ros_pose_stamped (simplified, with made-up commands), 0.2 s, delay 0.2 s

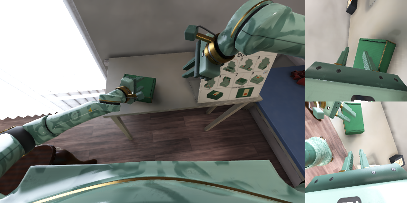R 444 -128 281, 35 31 -88, 94 -14 32, 20. L 518 47 132, 76 -49 -42, -44 8 -89, 42. Base. Camera 150 -2 583, 50 -1 -87, -2 -100 0
right_pose: {position: {x: 0.4440, y: -0.1283, z: 0.2815}, orientation: {x: 0.716, y: 0.655, z: 0.242, w: 0.002}}
right_gripper: {position: 0.0198}
left_pose: {position: {x: 0.5175, y: 0.0467, z: 0.1317}, orientation: {x: -0.467, y: 0.702, z: -0.493, w: 0.216}}
left_gripper: {position: 0.0422}
base: {forward: 0.0000, left: 0.0000, turn_left: 0.000}

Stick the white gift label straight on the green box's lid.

right_pose: {position: {x: 0.4440, y: -0.1282, z: 0.2814}, orientation: {x: 0.716, y: 0.655, z: 0.242, w: 0.002}}
left_pose: {position: {x: 0.5169, y: 0.0382, z: 0.1380}, orientation: {x: -0.408, y: 0.655, z: -0.571, w: 0.280}}
